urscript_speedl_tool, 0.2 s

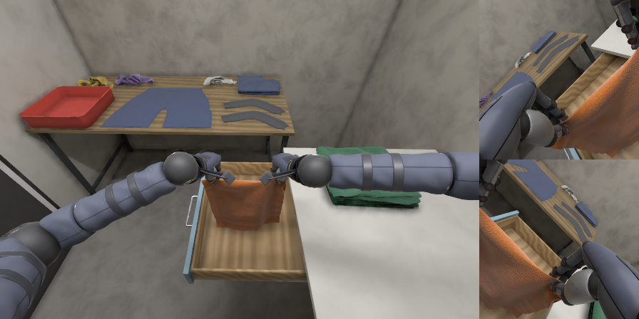R 119 509 420, -3 99 14, -22 -14 97, 0, tips 15 40 124, 24 54 127, 4 53 125, -13 47 122, -27 49 109. L -78 509 424, 4 99 13, -26 14 -96, 1, tips 15 -36 125, 22 -51 126, 3 -53 126, -13 -47 122, -28 -49 109. Base. Head 0 45. Camera 1495, 0 71 71, 100 0 0

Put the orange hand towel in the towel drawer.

speedl(in_tool([0.010, -0.051, 0.080, 0.04, 0.01, 0.00]), a=5) # right
rq_move(255) # right
set_thumb([0.000, 0.000, 0.000]) # right
set_index([0.000, 0.000, 0.000]) # right
set_middle([0.000, 0.000, 0.000]) # right
set_ring([0.000, 0.000, 0.000]) # right
set_little([0.000, 0.000, 0.000]) # right
speedl(in_tool([0.011, 0.048, 0.079, 0.00, 0.00, 0.00]), a=5) # left
rq_move(255) # left
set_thumb([0.000, 0.000, 0.000]) # left
set_index([0.000, 0.000, 0.000]) # left
set_middle([0.000, 0.000, 0.000]) # left
set_ring([0.000, 0.000, 0.000]) # left
set_little([0.000, 0.000, 0.000]) # left
set_base([0.000, 0.000, 0.00])
set_head([0.00, 0.00])
